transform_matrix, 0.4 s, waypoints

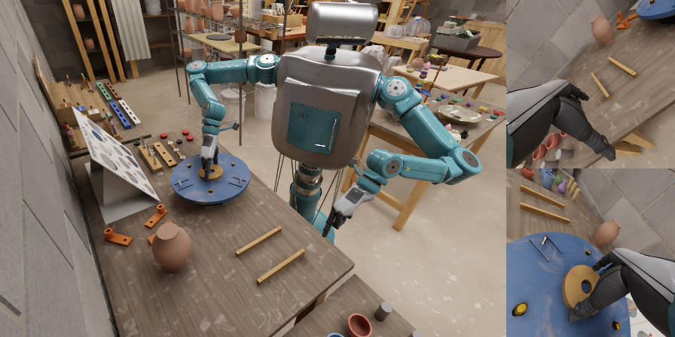R 459 -269 103, 0 0 -100, 96 27 0, 60, tips 15 -5 125, 15 97 126, 6 45 63. L 483 218 112, 0 -1 -100, -92 39 0, 72, tips 15 12 123, 16 -106 124, 6 -44 74. Base. Camera 1059 223 706, -70 -37 -61, -48 87 3
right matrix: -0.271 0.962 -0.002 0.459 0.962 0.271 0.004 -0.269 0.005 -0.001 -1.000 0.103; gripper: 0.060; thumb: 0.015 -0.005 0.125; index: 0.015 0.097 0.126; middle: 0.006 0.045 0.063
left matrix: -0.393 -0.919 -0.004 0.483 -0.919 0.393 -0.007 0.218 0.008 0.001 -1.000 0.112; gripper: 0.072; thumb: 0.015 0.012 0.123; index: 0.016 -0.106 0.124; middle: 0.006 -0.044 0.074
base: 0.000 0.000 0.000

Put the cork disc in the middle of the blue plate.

right matrix: -0.272 0.962 -0.002 0.459 0.962 0.272 0.004 -0.269 0.005 -0.001 -1.000 0.098; gripper: 0.047; thumb: 0.015 -0.003 0.126; index: 0.015 0.095 0.126
left thumb: 0.016 0.011 0.124; index: 0.016 -0.105 0.124; middle: 0.006 -0.044 0.075
